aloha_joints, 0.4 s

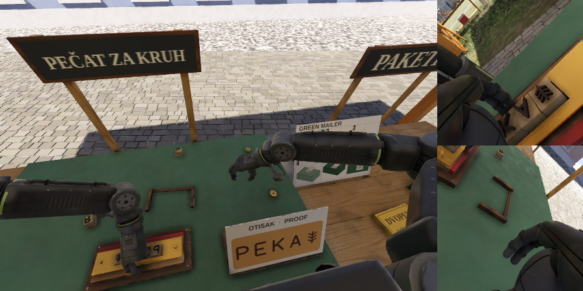R joints 85 64 -106 121 87 -37 -16, 422 -158 112, 0 0 -100, 36 93 0, 40, tips 13 13 104, 20 66 105, 5 66 105, -8 34 56, -18 33 50. L joints 93 47 -132 122 108 -67 -120, 264 202 42, 0 -2 -100, 100 -1 0, 51, tips 13 -7 104, 20 -71 105, 5 -70 105, -9 -36 47, -18 -35 42. Torso joints 801. Base. Camera 132 -15 612, 68 -13 -73, -19 -98 0
[1.624, 0.816, -2.311, 2.127, 1.890, -1.175, -2.097, 0.63, 0.013, -0.007, 0.104, 0.020, -0.071, 0.105, 0.005, -0.070, 0.105, -0.009, -0.036, 0.047, -0.018, -0.035, 0.042, 1.482, 1.120, -1.853, 2.107, 1.515, -0.651, -0.282, 0.50, 0.013, 0.013, 0.104, 0.020, 0.066, 0.105, 0.005, 0.066, 0.105, -0.008, 0.034, 0.056, -0.018, 0.033, 0.050, 0.801, 0.000, 0.000, 0.000]

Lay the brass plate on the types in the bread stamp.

[1.621, 0.817, -2.311, 2.127, 1.885, -1.170, -2.095, 0.72, 0.013, -0.003, 0.105, 0.020, -0.076, 0.105, 0.005, -0.076, 0.105, -0.009, -0.036, 0.046, -0.018, -0.035, 0.042, 1.482, 1.120, -1.853, 2.106, 1.515, -0.652, -0.282, 0.50, 0.013, 0.014, 0.104, 0.020, 0.066, 0.105, 0.005, 0.066, 0.105, -0.008, 0.034, 0.055, -0.017, 0.033, 0.050, 0.801, 0.000, 0.000, 0.000]
